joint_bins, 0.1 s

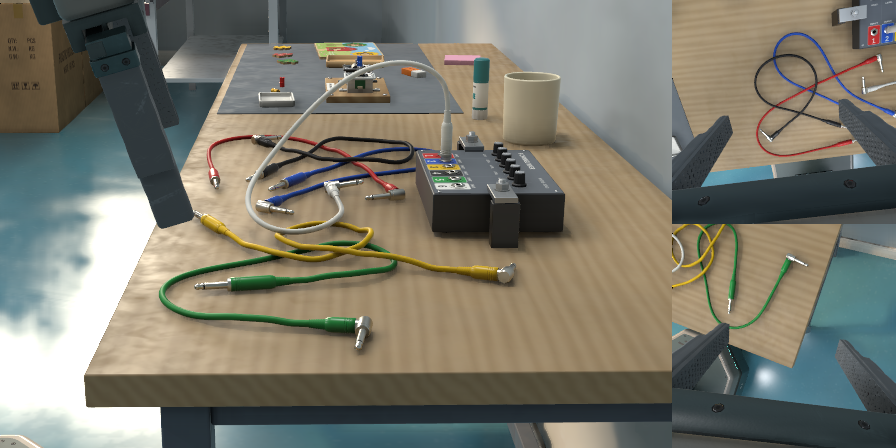R joints -1 95 -6 92 113 -70 -12, 499 -619 170, 22 30 -93, 17 -95 -26, 128. L joints 98 21 -87 79 96 -97 59, 681 91 265, 0 0 -100, 0 -100 0, 128. Torso joints 687. Camera 607 -1368 351, 2 95 -30, 100 -2 0

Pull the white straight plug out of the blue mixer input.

136 116 126 124 125 124 117 255 127 128 128 128 128 129 128 255 130
